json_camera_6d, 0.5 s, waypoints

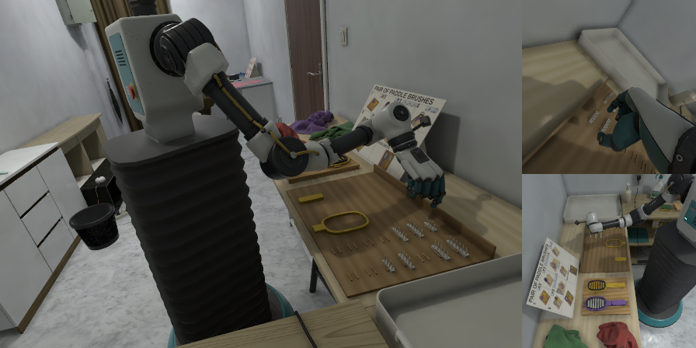R 422 63 753, 14 89 43, 39 35 -85, 28, tips 15 17 124, 16 76 125, 6 44 74, -10 40 66, -21 39 60. Base. Camera 525, -14 -89 -42
{"arm": {"position": [0.422, 0.063, 0.753], "rotation": [0.909, -0.287, 0.302, 0.393, 0.351, -0.850], "gripper": 0.028, "thumb": [0.015, 0.017, 0.124], "index": [0.016, 0.076, 0.125], "middle": [0.006, 0.044, 0.074], "ring": [-0.010, 0.040, 0.066], "little": [-0.021, 0.039, 0.060]}, "base": [0.000, 0.000, 0.000]}

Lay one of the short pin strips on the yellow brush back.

{"arm": {"position": [0.434, 0.103, 0.752], "rotation": [0.975, -0.198, 0.102, 0.176, 0.403, -0.898], "gripper": 0.027, "thumb": [0.015, 0.017, 0.124], "index": [0.016, 0.076, 0.125], "middle": [0.006, 0.044, 0.074], "ring": [-0.010, 0.040, 0.066], "little": [-0.021, 0.039, 0.060]}, "base": [0.000, 0.000, 0.000]}
